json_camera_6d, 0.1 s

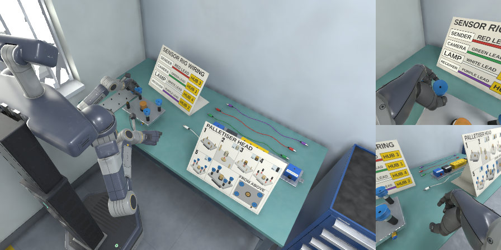R -189 49 1354, -5 1 100, 100 4 5, 32, tips 15 14 124, 16 79 125, 6 43 74, -10 40 66, -21 39 60. L -307 -214 1550, 58 48 66, 11 75 -65, 27, tips 15 -17 124, 15 -75 125, 6 -45 63, -10 -43 56, -22 -42 51. Base. Camera 1176, 4 -65 -76
{"right": {"position": [-0.189, 0.049, 1.354], "rotation": [0.041, -0.999, 0.013, 0.998, 0.042, 0.053], "gripper": 0.032, "thumb": [0.015, 0.014, 0.124], "index": [0.016, 0.079, 0.125], "middle": [0.006, 0.043, 0.074], "ring": [-0.010, 0.040, 0.066], "little": [-0.021, 0.039, 0.060]}, "left": {"position": [-0.307, -0.214, 1.550], "rotation": [0.809, -0.452, -0.377, 0.115, 0.750, -0.651], "gripper": 0.027, "thumb": [0.015, -0.017, 0.124], "index": [0.015, -0.075, 0.125], "middle": [0.006, -0.045, 0.063], "ring": [-0.010, -0.043, 0.056], "little": [-0.022, -0.042, 0.051]}, "base": [0.000, 0.000, 0.000]}

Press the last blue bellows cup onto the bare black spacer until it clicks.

{"right": {"position": [-0.189, 0.049, 1.354], "rotation": [0.041, -0.999, 0.013, 0.998, 0.042, 0.053], "gripper": 0.032, "thumb": [0.015, 0.014, 0.124], "index": [0.015, 0.079, 0.125], "middle": [0.006, 0.043, 0.074], "ring": [-0.010, 0.040, 0.066], "little": [-0.021, 0.039, 0.060]}, "left": {"position": [-0.307, -0.221, 1.542], "rotation": [0.808, -0.451, -0.378, 0.115, 0.750, -0.651], "gripper": 0.036, "thumb": [0.015, -0.010, 0.124], "index": [0.016, -0.083, 0.125], "middle": [0.006, -0.043, 0.070], "ring": [-0.010, -0.041, 0.062], "little": [-0.021, -0.040, 0.056]}, "base": [0.000, 0.000, 0.000]}
